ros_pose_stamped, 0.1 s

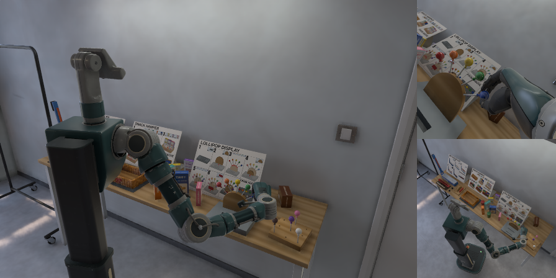R 373 -575 157, 67 11 -74, 73 9 67, 17, tips 14 30 124, 24 60 125, 6 62 125, -10 43 56, -22 41 51. Base. Camera -792 -550 884, 92 16 -36, 17 -98 1
pose: {position: {x: 0.3730, y: -0.5754, z: 0.1566}, orientation: {x: 0.612, y: 0.703, z: 0.280, w: 0.229}}
gripper: {position: 0.0166}
thumb: {thumb_x: 0.0139, thumb_y: 0.0295, thumb_z: 0.1238}
index: {index_x: 0.0237, index_y: 0.0601, index_z: 0.1253}
middle: {middle_x: 0.0058, middle_y: 0.0621, middle_z: 0.1254}
ring: {ring_x: -0.0102, ring_y: 0.0425, ring_z: 0.0557}
little: {little_x: -0.0217, little_y: 0.0414, little_z: 0.0510}
base: {forward: 0.0000, left: 0.0000, turn_left: 0.000}

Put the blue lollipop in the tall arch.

pose: {position: {x: 0.3714, y: -0.5743, z: 0.1559}, orientation: {x: 0.612, y: 0.704, z: 0.280, w: 0.228}}
gripper: {position: 0.0028}
thumb: {thumb_x: 0.0139, thumb_y: 0.0310, thumb_z: 0.1233}
index: {index_x: 0.0243, index_y: 0.0591, index_z: 0.1248}
middle: {middle_x: 0.0058, middle_y: 0.0617, middle_z: 0.1250}
ring: {ring_x: -0.0105, ring_y: 0.0421, ring_z: 0.0559}
little: {little_x: -0.0213, little_y: 0.0414, little_z: 0.0511}
base: {forward: 0.0000, left: 0.0000, turn_left: 0.001}
